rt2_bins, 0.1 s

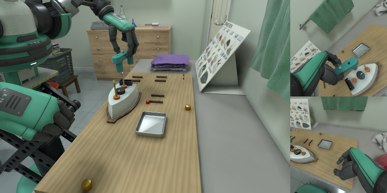R 420 -287 155, -17 57 -80, 98 2 -19, 7, tips 15 31 125, 15 63 125, 7 43 74, -10 40 66, -22 39 60. L 463 33 216, 2 0 -100, -99 13 -2, 22, tips 15 -28 124, 24 -64 125, 6 -65 125, -10 -42 56, -22 -42 51. Base. Camera 669 -533 364, -21 85 -48, 98 21 -4

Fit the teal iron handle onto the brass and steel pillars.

0 128 128 128 128 128 128 236 128 128 128 128 128 128 128 128 128 128 128 128 128 128 128 123 119 127 129 128 135 236 128 128 128 128 128 128 128 128 128 128 128 128 128 128 128 128 128 128
